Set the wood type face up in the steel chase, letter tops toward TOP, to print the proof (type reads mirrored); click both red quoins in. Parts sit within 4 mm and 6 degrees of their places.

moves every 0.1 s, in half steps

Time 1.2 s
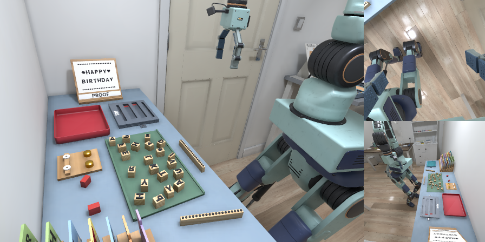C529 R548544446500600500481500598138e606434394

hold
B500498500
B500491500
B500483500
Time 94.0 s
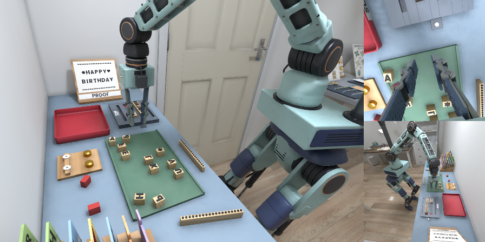C529 R473588405500600500586500551030e538473372

R542498385500494500500e555482442
R542500391e553486449
R541500389499496498500e551490451
R541500389499496498500e550494454
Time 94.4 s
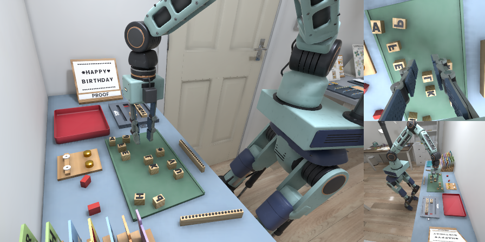C529 R482588380500600501584500554030e551469360

R539500390499496498500e549496456
R541500388499496498500e549498458
R541500389497496499500e548500461
R541500388498494501500
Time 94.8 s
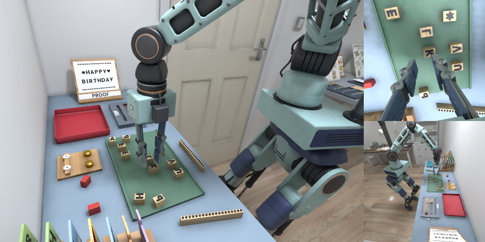C529 R491588355500600500583500556030e562469350

R539500390
R534506405499496498500
R529512427
R517514455
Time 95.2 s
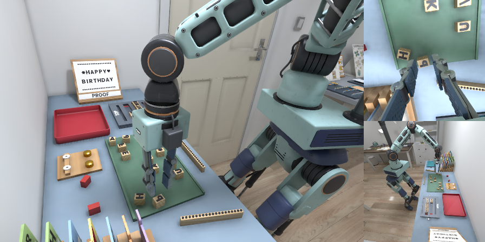C529 R497589337501600501581499558030e570471344

R509510476
R501504491
hold
hold
hold
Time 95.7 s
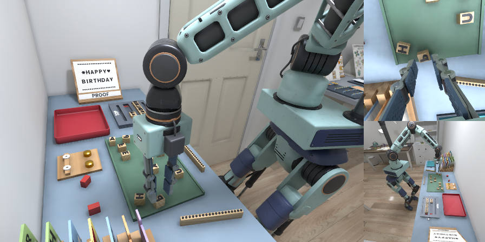C529 R498590334501600500581499558030e570472343

R500506500
R500512500501498502500
R500518500
R502520499
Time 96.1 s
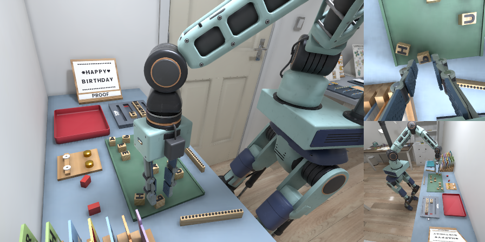C529 R498592334500600500581500559030e570473342

R500518500
R499514498
R500508500
hold
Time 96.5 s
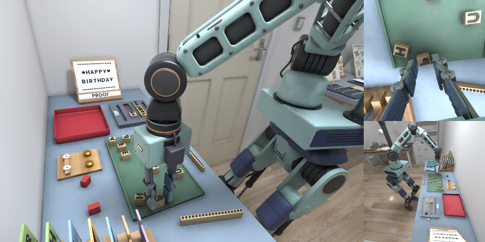C529 R498596334500600500581500559030e569475341

hold
hold
R500500500500500500483
hold
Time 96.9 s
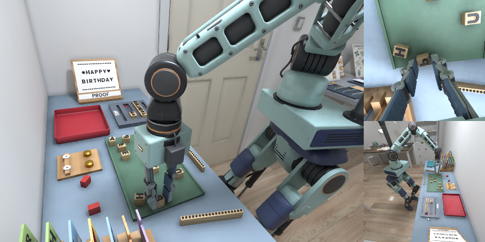C529 R498596334500600500581500559024e569475341

hold
hold
hold
hold
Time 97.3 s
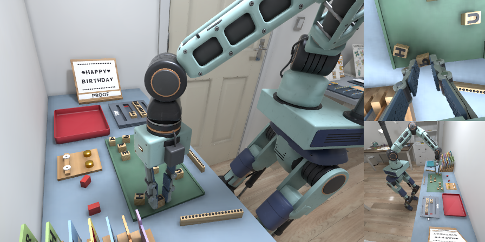C529 R498596334500600500581500559023e569475341

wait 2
R500496500
R500490500
R498476501e508492504
R497460503500498500500e513484508
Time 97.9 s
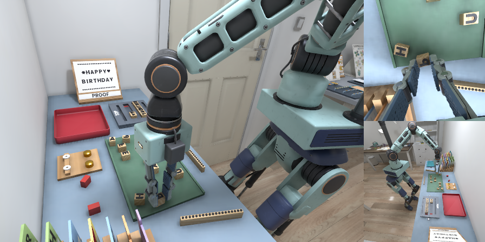C529 R498593334500600500581500559023e570473342

R493454517500486500500e506474519
R486462540500468500500e489468531
R473476570498446501500e469466546
R461488599498424501500e451468561
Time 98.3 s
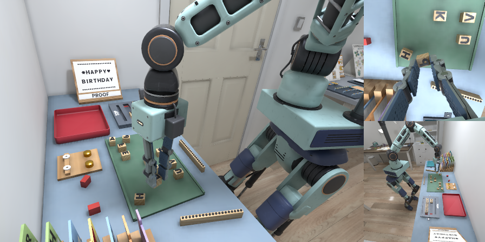C529 R494585343499600500564501577023e568467349

R456498616496414499500e440472573
R455500620496408499500
R454500623496404501500
R454498623496406501500
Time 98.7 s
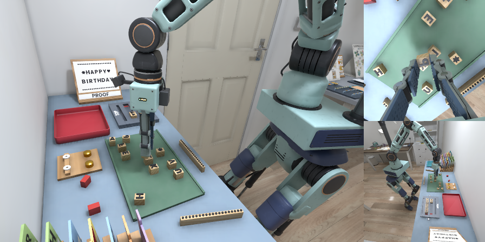C529 R485585369501600497500503600023e554461366

R454500621498406501500
R452500621498406501500e446506579
R452500623498404501500e448512578
R453500625498402501500e450518584
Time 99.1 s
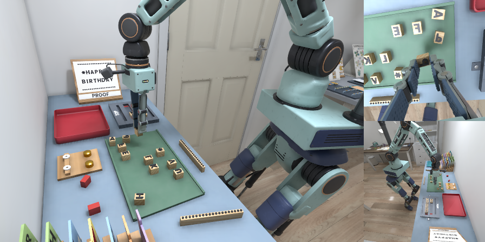C529 R475585396504600496435505575023e541463385

R454500627498404501500e452524585
R453500625497404499500e456530582
R453500625499404498500e459536581
R454502623500406500500e465538579
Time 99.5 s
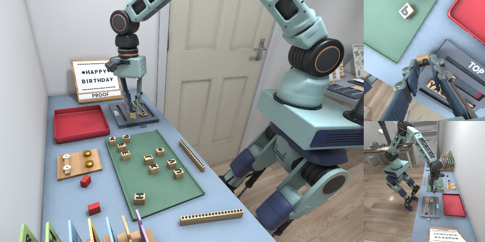C529 R465585424508600499401508513023e531469403

R457508613500412500500e471540573
R463518599501424502500e475540563
R475522570501446502500e483532544
R487516536501472502500
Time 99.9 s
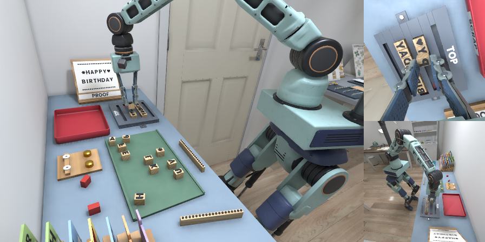C529 R458587444509600503408509462023e526478418

R494508513503488501500
hold
R500502500
hold
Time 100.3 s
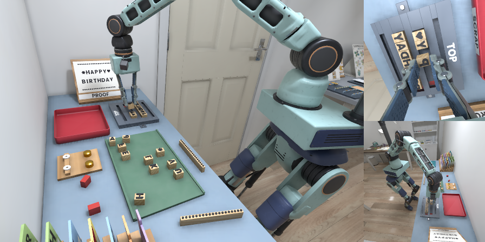C529 R457589448508600505412509453023e525479418

R500500500498500501500
hold
hold
R501504496
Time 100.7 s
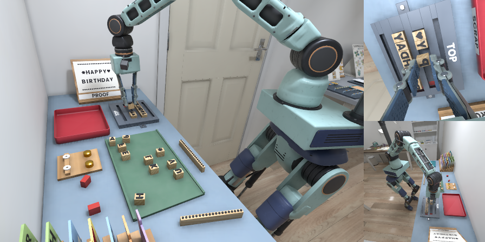C529 R457589448508600504412508453023e525479419

R500510494
R501516496502498499500
R501520497
R501518497500500500500
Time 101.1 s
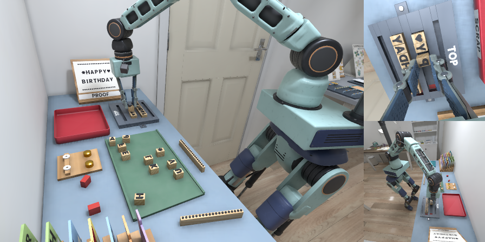C529 R457592447508600505412509453023e524481418

R501512497
R499506498
R499504498
R499504498499500503500
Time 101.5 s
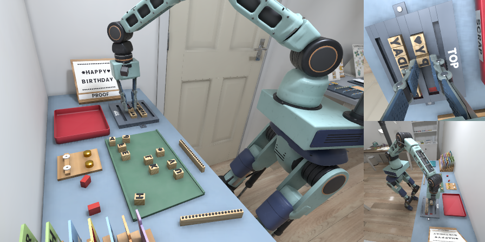C529 R457594446508600504412509453023e524481418

R501504497496500508500
R504506499495500510500
R504508499495500510500
R504508499
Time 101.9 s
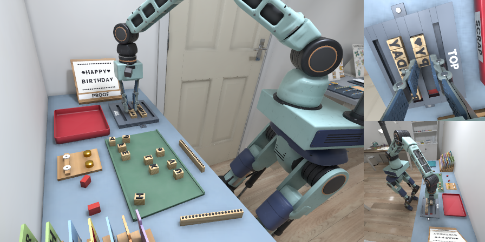C529 R458596446501600501412502453023e526478420

R502506499499500503500
hold
hold
R500500500500500500510
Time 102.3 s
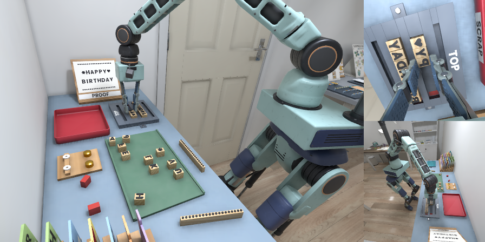C529 R458596446500600501412500453023e526478420

R500500500500500500507
hold
hold
hold
R500494500
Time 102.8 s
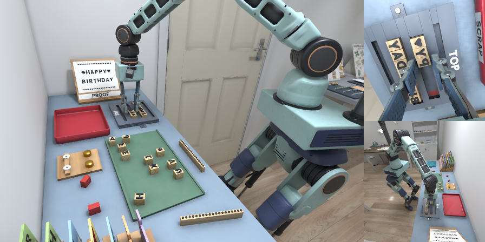C529 R458596446500600501412500453030e526478420

R501486497
R501470491500502500500
R503460476500504500500
R506466448500508500500
